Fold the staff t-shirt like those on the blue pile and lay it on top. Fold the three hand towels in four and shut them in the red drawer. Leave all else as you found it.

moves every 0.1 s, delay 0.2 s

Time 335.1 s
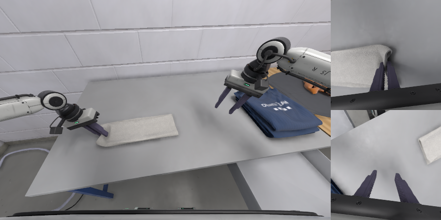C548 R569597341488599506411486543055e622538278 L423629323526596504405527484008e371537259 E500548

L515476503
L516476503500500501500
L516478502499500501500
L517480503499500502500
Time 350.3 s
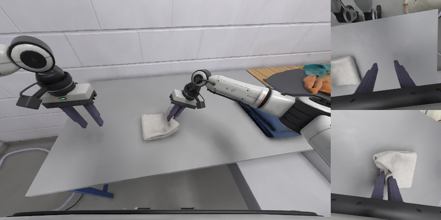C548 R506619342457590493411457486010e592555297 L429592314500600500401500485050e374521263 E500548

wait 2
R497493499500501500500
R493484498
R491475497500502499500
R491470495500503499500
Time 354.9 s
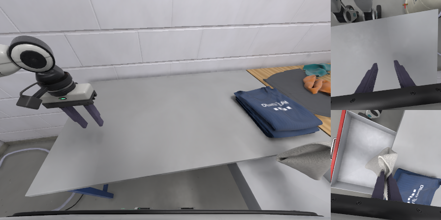C548 R641579291493598517468482593009e637535208 L429592314500600500401500485050e374522263 E500548

R536509500500508499500
R534509501500508499500
R532513503500505499500
R530518504501503499500
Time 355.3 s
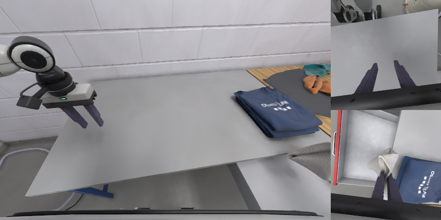C548 R659584291497598517480483596009e638535211 L429592314500600500401500485050e374522263 E500548

R529524504502502500500
R527529505502502500500
R523529506
R518526506501501499500
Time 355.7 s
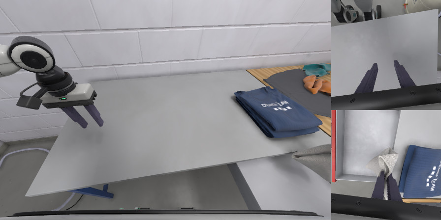C548 R671592293497598518483481597009e638534214 L429592314500600500401500485050e374522263 E500548

R513519505
R509513503501501500500
R505507501
hold
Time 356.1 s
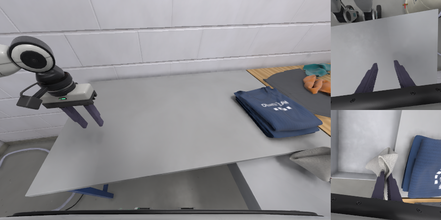C548 R678603295497598520484480597009e639535219 L429592314500600500401500485050e374522263 E500548

hold
R500499500500501500500
hold
hold
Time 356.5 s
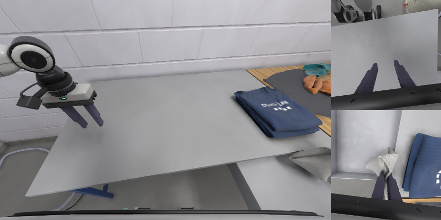C548 R679604295497598520484480597009e639535219 L429592314500600500401500485050e374522263 E500548

hold
hold
hold
hold
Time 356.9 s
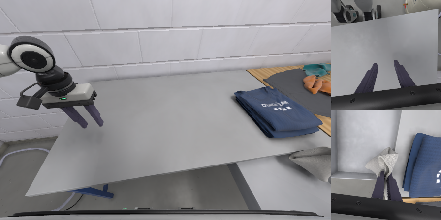C548 R679604295497598520485480597009e639535219 L429592314500600500401500485050e374522263 E500548

hold
hold
E499499
E484498
E457494
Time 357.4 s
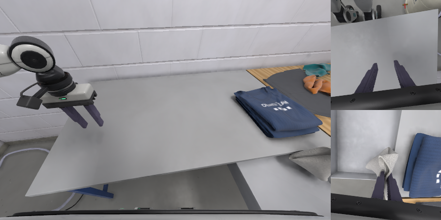C548 R679604295497598520484480597009e639535219 L429592314500600500401500485050e374522263 E500548

E423490
E392486
E370483
E360482
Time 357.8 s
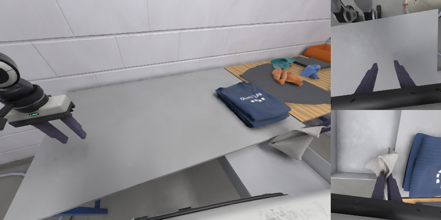C546 R655604341492598518459480589009e638535257 L410593291500600500409500459050e371523227 E484546

E362482
E378484
E405488
E440493
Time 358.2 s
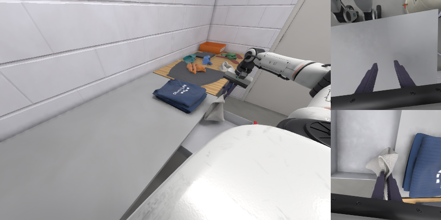C542 R579606403484598512419480556009e607537322 L393594236500600500443500418050e392524161 E454542

hold
hold
hold
hold
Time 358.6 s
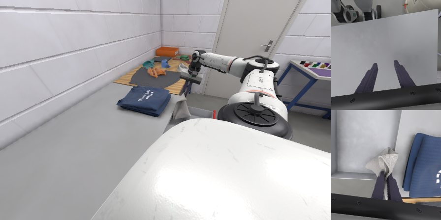C540 R531606417481598507408480532009e579537346 L396595206500600500466500406050e414525134 E438540

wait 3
Re502505499
Re502509499
Re502510499
Re501513499 Le499500500
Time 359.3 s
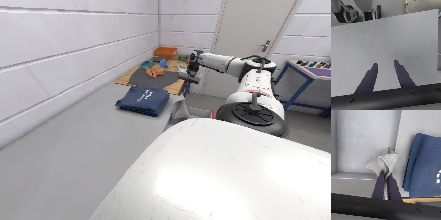C540 R530606417481598507407480532009e578538346 L396595206500600500467500406050e415525133 E438540

hold
Re500514499
Re500511499
Re500513499
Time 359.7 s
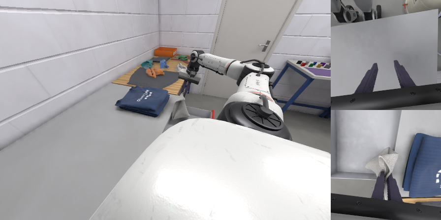C540 R530606417481598507407480532009e578541346 L396595206500600500467500406050e415525133 E438540

Re500513499
R499500501e498520500 Le500500499
R497500502500498500500
R494500503500496501500
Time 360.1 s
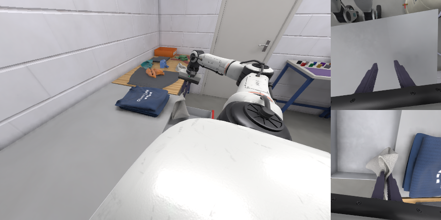C540 R530606417481598507407480532009e578541346 L396595206500600500467500406050e415525133 E438540

R494501503500494500500
R495502503500492500500
R495502504501490500500
R496504504500489500500
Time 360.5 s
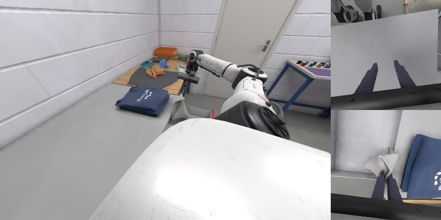C540 R528607418481598506406480526009e576545347 L396595206500600500467500406050e415525133 E438540

R496506503500488500500
R497506502500488500500
R498507502501489500500
R499508501501489500500
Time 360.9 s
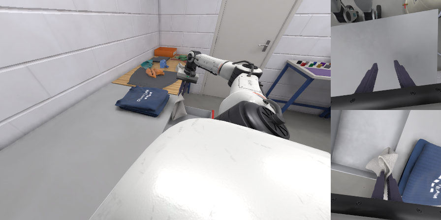C540 R526609419480598502403480511009e572543350 L396595206500600500467500406050e415525133 E438540

R500508501500488500500
R501509501500489500500
R501511500500491501500
R503513499500493501500
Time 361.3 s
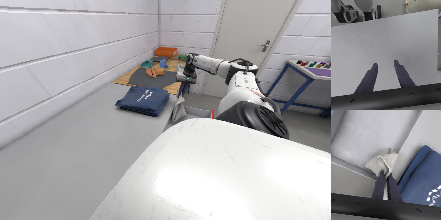C540 R526612420480598499402480491009e568541352 L396595206500600500467500406050e415525133 E438540

R508517498500496501500
R512520496500498502500
R514522495500498502500
R514522495500499502500e507509496 Le500500499
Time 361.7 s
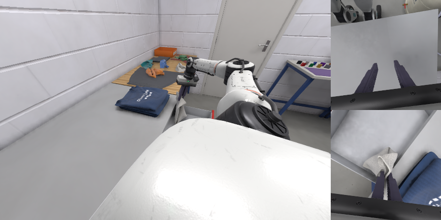C540 R528619419479598497404479483009e569541352 L396595206500600500467500406050e415525133 E438540

R514520495500502501500e509512494
R514518495500504501500e510511494
R516518494500506501500
R516517494500506501500
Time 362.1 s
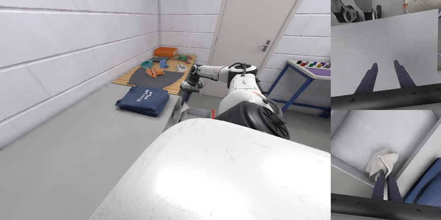C540 R534629417476597497404476485009e573545349 L396595206500600500467500406050e415525133 E438540

R516516494500506501500
R517516493500507501500
R517516493500507501500
R518515493500507501500
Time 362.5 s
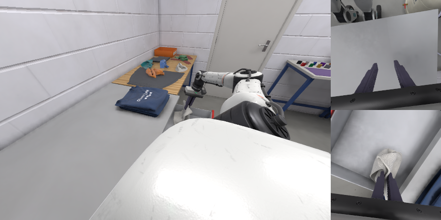C540 R542636415475597499403475494009e578549345 L396595206500600500467500406050e415525133 E438540

R517515493500507501500
R517515493500507501500
R518515494500507501500e509510490
R518516494500508500500e509510489
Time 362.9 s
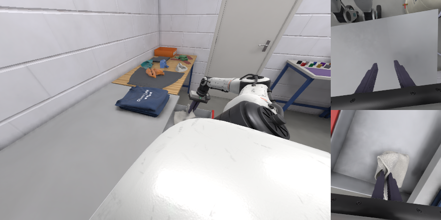C540 R548642412474596501404474503009e582551342 L396595206500600500467500406050e415525133 E438540

R518516493500508499500
R518515492499508499500
R518514493499508499500
R518514494500508498500
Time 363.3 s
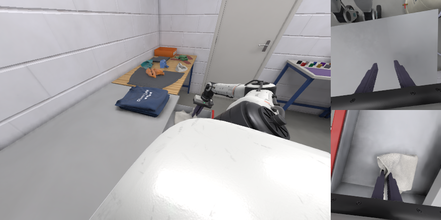C540 R557650409474597505405474515009e586555337 L396595206500600500467500406050e415525133 E438540

R516512494500507498500
R513510495500506499500
R510507496500505500500
R506504498500503500500
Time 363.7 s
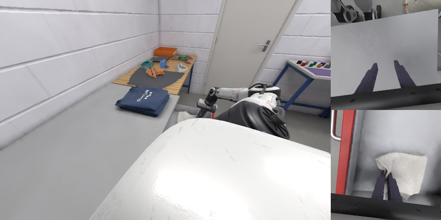C540 R564656406477597507406476525009e589556335 L396595206500600500467500406050e415525133 E438540

R503502499
hold
R500500500
hold
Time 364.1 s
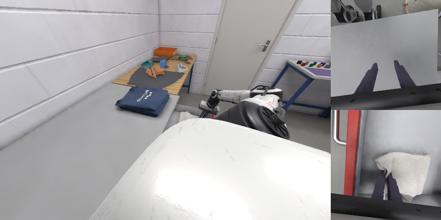C540 R567657405477597508407476528009e589557334 L396595206500600500467500406050e415525133 E438540

hold
R501502500499501497506
R502503500498501495511
R502503499497502493500
R505501498497502491521
R511496496497502490500
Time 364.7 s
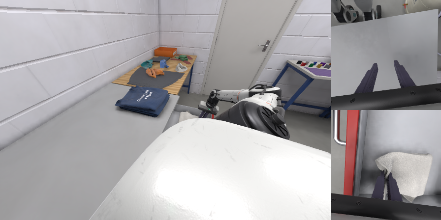C540 R567658405481598507406480529009e588556335 L396595206500600500467500406050e415525133 E438540

R515491494497502490503
R510485495e505492498
R502480498499501499504e508495493
R498477498500502501500e510494491
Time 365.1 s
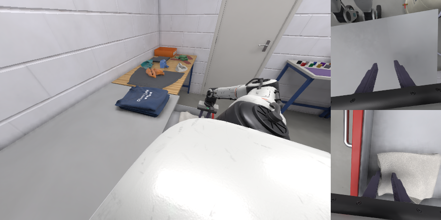C540 R572656403496600502406496533033e588550337 L396595206500600500467500406050e415525133 E438540

R495475498500502501503e509493492
R494476497500502501500e509494490
R492478497500501502505
R489480497500500502500
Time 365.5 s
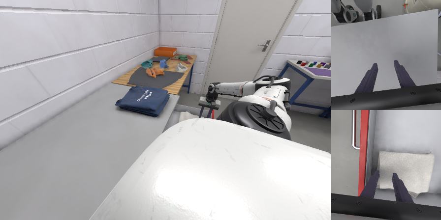C540 R571646403495600503406495535040e591548334 L396595206500600500467500406050e415525133 E438540

R486483497501500502503
R485486496
R485489496500500502500
R488493497
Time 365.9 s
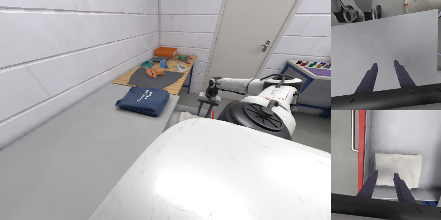C540 R567638401493600504407492536048e594546331 L396595206500600500467500406050e415525133 E438540

R491496498500500501500
R495498499
R499499499500500500503
hold
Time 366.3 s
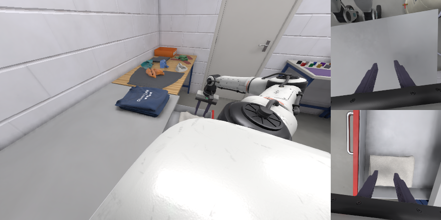C540 R561634400491599504407490536048e595545330 L396595206500600500467500406050e415525133 E438540

R500500500
hold
hold
hold
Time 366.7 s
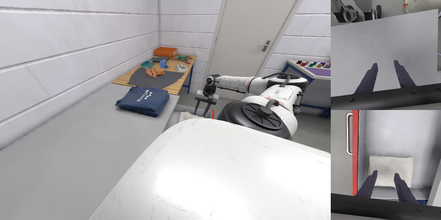C540 R561634400491600504407490536051e595545330 L396595206500600500467500406050e415525133 E438540

R499500500500503500500
R498500500500506501500
R497500500501509501500
R497501499501511500500e502503497
R496501499501513500500
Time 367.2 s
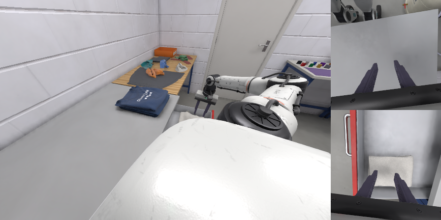C540 R560634400491599505409490540051e595545330 L396595206500600500467500406050e415525133 E438540

R495501500501515501503
R496502500501516501500
R495502499501516501504
R496503499501516500500
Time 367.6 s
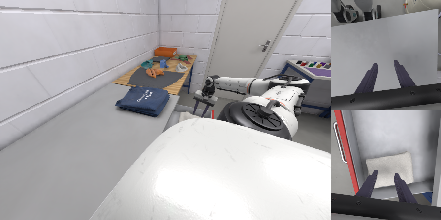C540 R559634399491599508419488557051e596545329 L396595206500600500467500406050e415525133 E438540

R496503499500516500500e501502498
R495504499500516501500
R495504499501516501500
R496504499501516501500
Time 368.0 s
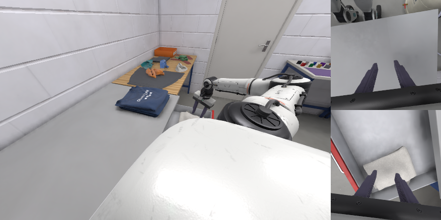C540 R557635399493599511435487575055e596545329 L396595206500600500467500406050e415525133 E438540

R496505499501516501503
R495506498501515500500
R495506499501515500504
R495506499501516501500e498504502
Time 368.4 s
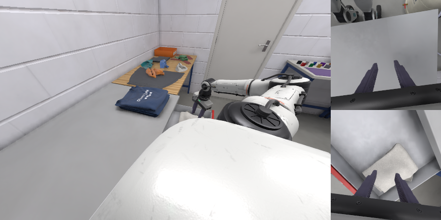C540 R555638398495599514458485590055e595544330 L396595206500600500467500406050e415525133 E438540

R496507499501516501500
R496508498501516501500
R496509498501516501503
R496509499501516500500
